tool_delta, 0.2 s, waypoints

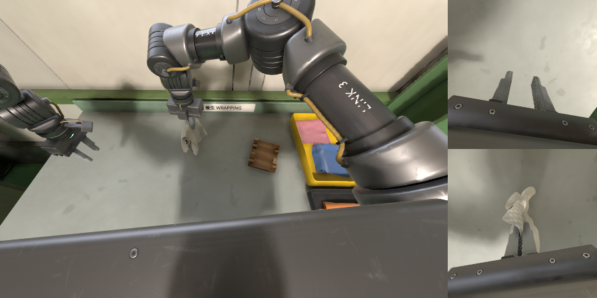R -128 449 391, 0 100 0, 99 0 -16, 4. L -476 462 271, 0 100 0, -9 0 -100, 35. Base. Head -5 58. Camera 604, 0 85 53, 100 0 0

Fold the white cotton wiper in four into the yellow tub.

R501519481500499507501 L500500500 E500500
